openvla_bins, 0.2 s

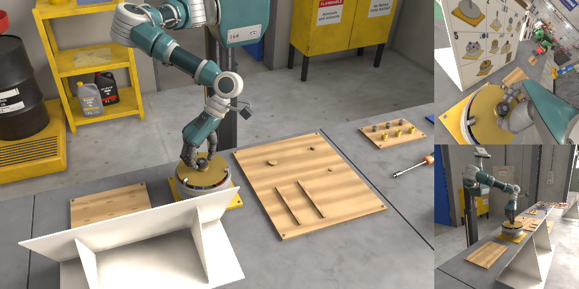R -43 44 1055, 2 78 62, -82 37 -44, 38, tips 15 20 125, 23 73 125, 6 73 126, -10 40 66, -21 39 59. Base. Camera 1670, -3 -79 -62

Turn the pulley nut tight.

128 128 129 126 61 76 100 128 128 128 128 128 128 128 128 128 128 128 128 128 128 128 128 128 128
